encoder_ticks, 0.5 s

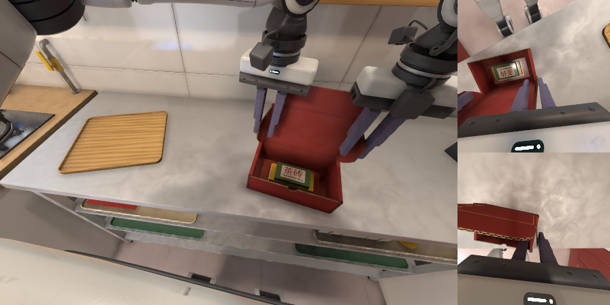R joints 131 39 -124 103 -61 79 56, 446 -206 147, 0 0 -100, -8 -100 0, 24. L joints 116 6 -106 76 118 -84 52, 476 -7 146, 0 0 -100, 21 98 0, 24. Torso joints 271. Base. Head 12 50. Camera 146 15 436, 63 13 -77, 20 -98 0
3543,2496,632,3218,1358,2948,2682,24,3366,2118,837,2914,3392,1088,2644,24,271,0,0,2048,2179,2617

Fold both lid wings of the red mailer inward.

3521,2697,685,3278,1301,2978,2061,38,3315,2303,906,3042,3338,1109,2072,38,272,0,0,2048,2179,2617
